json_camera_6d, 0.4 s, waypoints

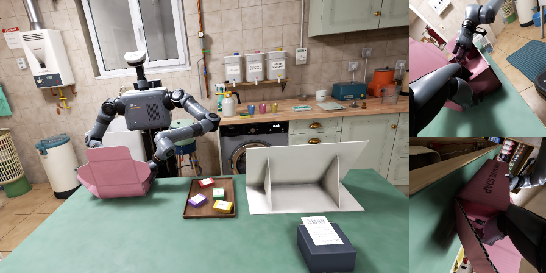R -498 240 1125, -10 68 -73, 98 -6 -19, 0, tips 17 42 121, 24 56 123, 6 56 123, -13 42 56. L -281 229 1154, 1 94 35, 100 0 -2, 5, tips 17 -39 122, 25 -60 124, 6 -61 123, -14 -61 120. Base. Camera 614, -10 -93 -35
{"right": {"position": [-0.498, 0.240, 1.125], "rotation": [0.172, 0.731, 0.660, 0.980, -0.060, -0.189], "gripper": 0.000, "thumb": [0.017, 0.042, 0.121], "index": [0.024, 0.056, 0.123], "middle": [0.006, 0.056, 0.123], "ring": [-0.013, 0.042, 0.056]}, "left": {"position": [-0.281, 0.229, 1.154], "rotation": [0.023, -0.351, 0.936, 1.000, 0.003, -0.023], "gripper": 0.005, "thumb": [0.017, -0.039, 0.122], "index": [0.025, -0.060, 0.124], "middle": [0.006, -0.061, 0.123], "ring": [-0.014, -0.061, 0.120]}, "base": [0.000, 0.000, 0.000]}

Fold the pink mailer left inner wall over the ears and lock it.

{"right": {"position": [-0.498, 0.249, 1.128], "rotation": [0.178, 0.752, 0.635, 0.979, -0.068, -0.194], "gripper": 0.000, "thumb": [0.021, 0.064, 0.110], "index": [0.023, 0.044, 0.118], "middle": [0.006, 0.044, 0.117], "ring": [-0.013, 0.042, 0.057]}, "left": {"position": [-0.280, 0.240, 1.158], "rotation": [0.017, -0.358, 0.934, 0.990, -0.124, -0.065], "gripper": 0.000, "thumb": [0.020, -0.049, 0.118], "index": [0.024, -0.051, 0.121], "middle": [0.006, -0.058, 0.122], "ring": [-0.014, -0.060, 0.120]}, "base": [0.000, 0.000, 0.000]}
